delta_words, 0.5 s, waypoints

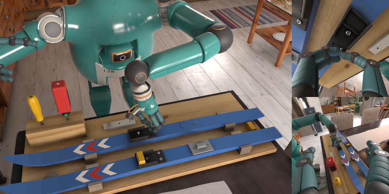R -331 363 584, 94 33 -8, -9 3 -100, 126, tips 0 -75 146, 12 74 147, -12 74 147. L 14 668 619, 18 98 -1, -72 14 68, 1, tips 0 10 129, 12 -9 131, -12 -7 130. Base. Camera 740, 0 65 76, 100 1 0

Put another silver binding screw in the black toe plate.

R tipaway 0 L down 5 near 1 close 1t500499499i500502499m500500500 B500500500
